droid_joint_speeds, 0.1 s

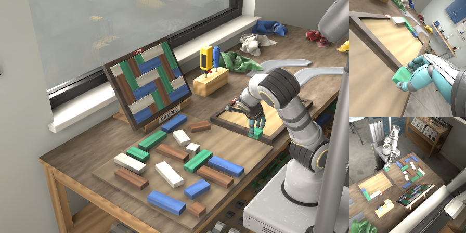R joints -69 29 -90 137 -12 30 80, 341 -176 67, 0 -1 -100, 4 -100 1, 37, tips 13 15 104, 18 64 105, 3 65 105. Torso joints 481. Base. Camera -294 1040 959, 55 -65 -52, -78 -63 -3

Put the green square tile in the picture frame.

[1.59, 0.46, 1.21, -0.97, 0.28, 0.25, -0.03, 0.73, 0.000, 0.000, 0.000, 0.000, 0.000, 0.000, 0.000, 0.000, 0.000, 0.000, 0.000, 0.000, 0.00]
